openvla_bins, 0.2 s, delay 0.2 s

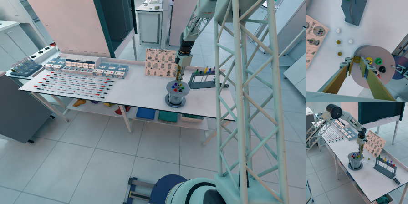R 236 -215 1027, 0 64 77, 29 74 -61, 27. Base. Camera 865, 0 -63 -78

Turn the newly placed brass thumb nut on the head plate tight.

128 128 128 129 168 178 16 128 128 128
